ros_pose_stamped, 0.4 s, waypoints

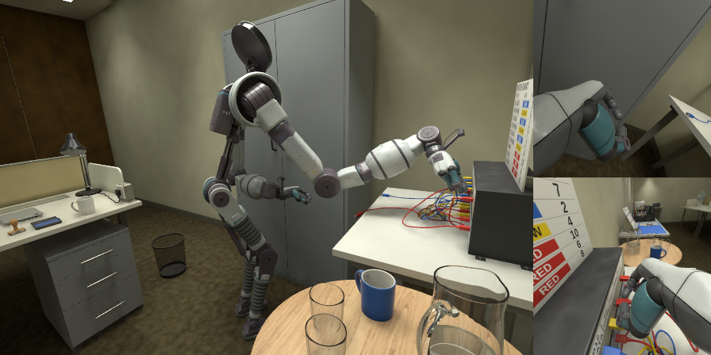R 621 -738 932, 27 -52 -81, -89 -47 0, 0, tips 22 43 133, 27 72 136, 9 55 78. L 345 -118 756, 68 -54 -49, -61 -79 1, 5, tips 24 -40 133, 26 -77 135, 8 -54 93. Base. Camera -305 -1346 1251, 30 92 -24, 94 -33 -7
right_pose: {position: {x: 0.6210, y: -0.7377, z: 0.9316}, orientation: {x: 0.814, y: -0.493, z: 0.263, w: 0.157}}
right_gripper: {position: 0.0002}
right_thumb: {thumb_x: 0.0219, thumb_y: 0.0434, thumb_z: 0.1326}
right_index: {index_x: 0.0268, index_y: 0.0725, index_z: 0.1357}
right_middle: {middle_x: 0.0090, middle_y: 0.0554, middle_z: 0.0782}
left_pose: {position: {x: 0.3447, y: -0.1176, z: 0.7562}, orientation: {x: 0.818, y: -0.279, z: 0.475, w: 0.167}}
left_gripper: {position: 0.0051}
left_thumb: {thumb_x: 0.0241, thumb_y: -0.0401, thumb_z: 0.1332}
left_index: {index_x: 0.0264, index_y: -0.0770, index_z: 0.1350}
left_middle: {middle_x: 0.0084, middle_y: -0.0541, middle_z: 0.0926}
base: {forward: 0.0000, left: 0.0000, turn_left: 0.000}

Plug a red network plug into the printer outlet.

right_pose: {position: {x: 0.6280, y: -0.7451, z: 0.9284}, orientation: {x: 0.811, y: -0.498, z: 0.261, w: 0.160}}
right_gripper: {position: 0.0000}
right_thumb: {thumb_x: 0.0270, thumb_y: 0.0617, thumb_z: 0.1232}
right_index: {index_x: 0.0309, index_y: 0.0538, index_z: 0.1245}
right_middle: {middle_x: 0.0090, middle_y: 0.0553, middle_z: 0.0789}
left_pose: {position: {x: 0.3453, y: -0.1182, z: 0.7557}, orientation: {x: 0.818, y: -0.279, z: 0.475, w: 0.167}}
left_thumb: {thumb_x: 0.0236, thumb_y: -0.0402, thumb_z: 0.1333}
left_index: {index_x: 0.0256, index_y: -0.0770, index_z: 0.1358}
left_middle: {middle_x: 0.0084, middle_y: -0.0544, middle_z: 0.0921}
